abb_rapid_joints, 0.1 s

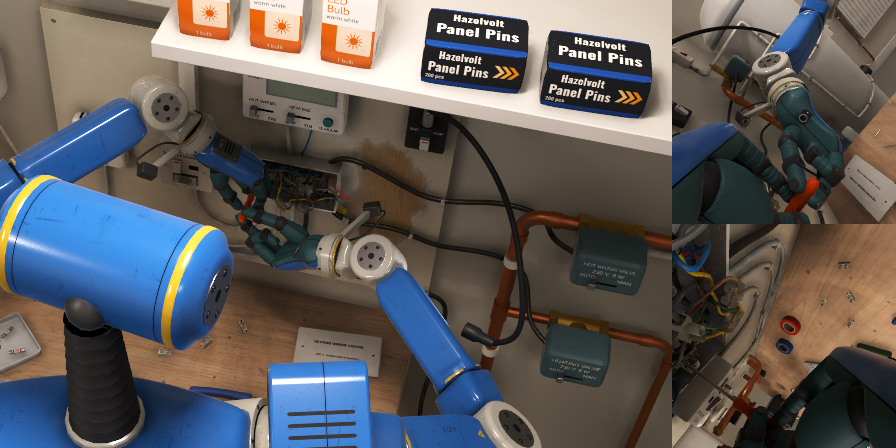R joints 26 49 -28 101 114 -42 125, 594 -82 306, 35 85 40, 7 40 -91, 0, tips 14 38 124, 16 57 126, 6 45 63. L joints 74 28 -50 72 98 -68 -53, 614 -79 313, 15 -13 -98, 17 98 -10, 5, tips 15 -33 124, 15 -61 126, 6 -43 74. Torso joints 753. Camera -590 -215 1515, 70 0 -71, 6 -100 6
T_ROB_R: MoveAbsJ [26.4,48.7,-27.7,101.0,113.9,-42.4,125.3], vmax, fine, tool0;
T_ROB_R: g_MoveTo 0.0;
T_ROB_R: Set_thumb [14.3,38.1,123.7];
T_ROB_R: Set_index [15.9,56.6,125.8];
T_ROB_R: Set_middle [6.2,44.8,62.7];
T_ROB_L: MoveAbsJ [73.5,27.6,-50.2,71.6,97.8,-68.3,-52.5], vmax, fine, tool0;
T_ROB_L: g_MoveTo 4.6;
T_ROB_L: Set_thumb [15.4,-32.6,124.5];
T_ROB_L: Set_index [15.4,-61.0,125.6];
T_ROB_L: Set_middle [6.2,-43.4,74.1];
Set_torso [752.8];

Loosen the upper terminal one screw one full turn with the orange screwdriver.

T_ROB_R: MoveAbsJ [26.8,48.4,-27.7,100.1,113.9,-42.5,125.1], vmax, fine, tool0;
T_ROB_R: Set_thumb [20.9,71.6,105.9];
T_ROB_R: Set_index [23.0,22.7,106.2];
T_ROB_R: Set_middle [6.1,44.8,62.5];
T_ROB_L: MoveAbsJ [73.7,27.3,-50.3,70.8,98.0,-68.4,-53.0], vmax, fine, tool0;
T_ROB_L: g_MoveTo 0.0;
T_ROB_L: Set_thumb [15.4,-37.6,124.5];
T_ROB_L: Set_index [16.4,-56.0,125.6];
T_ROB_L: Set_middle [6.1,-43.2,74.0];
